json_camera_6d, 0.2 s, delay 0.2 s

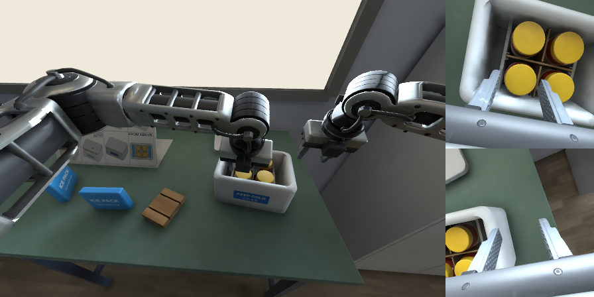R 255 22 423, 7 52 85, 98 14 -16, 54. L 58 55 420, 7 51 86, 98 14 -16, 54. Base. Camera 439, 0 -77 -64
{"right": {"position": [0.255, 0.022, 0.423], "rotation": [0.201, -0.845, 0.496, 0.977, 0.137, -0.162], "gripper": 0.054}, "left": {"position": [0.058, 0.055, 0.420], "rotation": [0.197, -0.851, 0.488, 0.978, 0.135, -0.158], "gripper": 0.054}, "base": [0.000, 0.000, 0.000]}

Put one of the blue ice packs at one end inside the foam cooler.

{"right": {"position": [0.255, 0.021, 0.423], "rotation": [0.201, -0.844, 0.497, 0.977, 0.138, -0.161], "gripper": 0.054}, "left": {"position": [-0.030, 0.033, 0.406], "rotation": [0.099, -0.861, 0.498, 0.994, 0.069, -0.079], "gripper": 0.054}, "base": [0.000, 0.000, 0.000]}
